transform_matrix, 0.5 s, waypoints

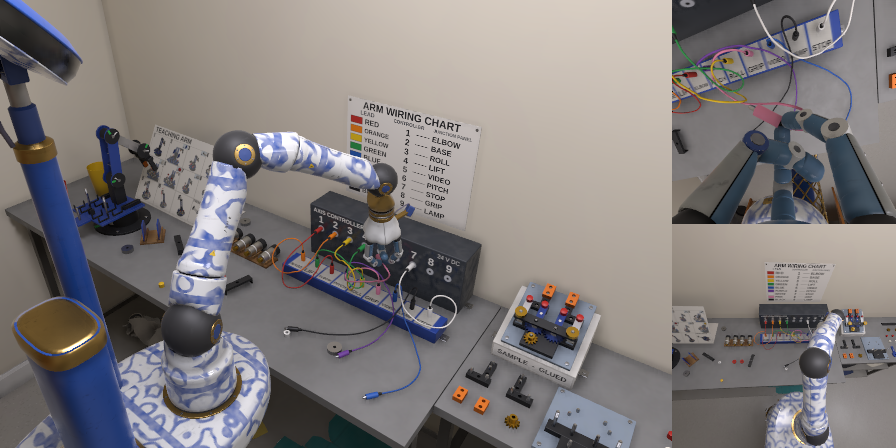R 561 -104 1053, 17 4 -99, -70 -70 -14, 14, tips 0 28 100, 8 1 143, -9 3 143. Base. Camera -372 -681 1841, 67 52 -53, 62 -79 1
matrix: 0.699 -0.696 0.167 0.561 -0.709 -0.704 0.035 -0.104 0.093 -0.143 -0.985 1.053; gripper: 0.014; thumb: 0.000 0.028 0.100; index: 0.008 0.001 0.143; middle: -0.009 0.003 0.143
base: 0.000 0.000 0.000

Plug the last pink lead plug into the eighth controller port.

matrix: 0.173 -0.926 0.335 0.657 -0.984 -0.178 0.014 -0.137 0.047 -0.332 -0.942 0.995; gripper: 0.000; thumb: 0.000 0.028 0.101; index: -0.005 0.001 0.137; middle: 0.004 0.001 0.137
